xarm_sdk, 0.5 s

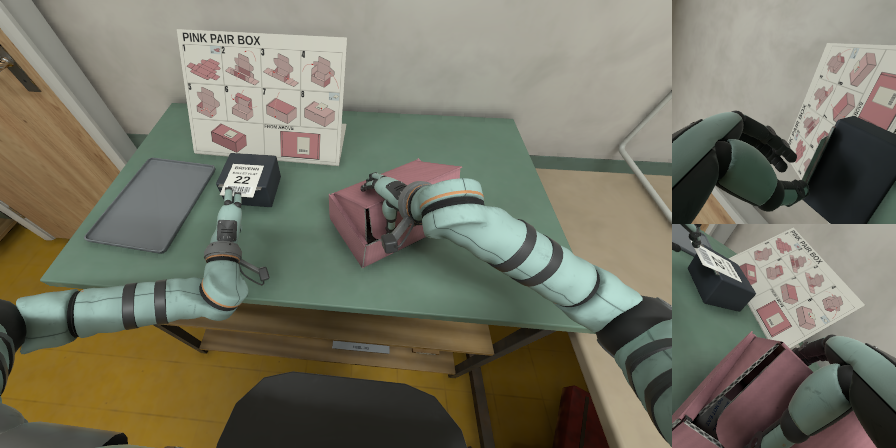R 464 -35 970, 20 13 -97, 85 47 24, 81, tips 13 -12 102, 18 93 102, 3 96 104. L 485 269 931, 83 35 -43, -50 12 -86, 20, tips 13 -23 104, 18 -55 105, 3 -55 105. Base. Head 6 50. Camera 109 9 1408, 58 6 -81, 10 -100 -1
right.set_servo_cartesian([464.3, -34.6, 969.8, 166.1, -1.0, 119.3])
right.set_gripper_position(850)
right.move_thumb(12.6, -12.5, 102.5)
right.move_index(18.3, 93.1, 102.4)
right.move_middle(3.2, 95.6, 104.1)
left.set_servo_cartesian([484.6, 269.2, 931.3, -116.6, 16.0, -75.3])
left.set_gripper_position(210)
left.move_thumb(12.6, -22.8, 104.4)
left.move_index(18.1, -55.3, 105.2)
left.move_middle(3.4, -55.3, 105.3)
base.move(0.0, 0.0, 0.0)
head.move(5.7, 49.6)

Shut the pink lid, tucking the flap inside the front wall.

right.set_servo_cartesian([460.7, -40.2, 969.3, 169.5, -0.3, 120.9])
right.set_gripper_position(803)
right.move_thumb(12.7, -11.3, 102.9)
right.move_index(16.8, 87.0, 104.7)
right.move_middle(3.3, 88.4, 106.2)
left.set_servo_cartesian([484.4, 269.3, 931.3, -116.6, 16.0, -75.3])
left.set_gripper_position(211)
left.move_thumb(12.4, -22.9, 104.3)
left.move_index(18.2, -55.5, 105.2)
left.move_middle(3.4, -55.8, 105.4)
base.move(0.1, 0.1, 0.0)
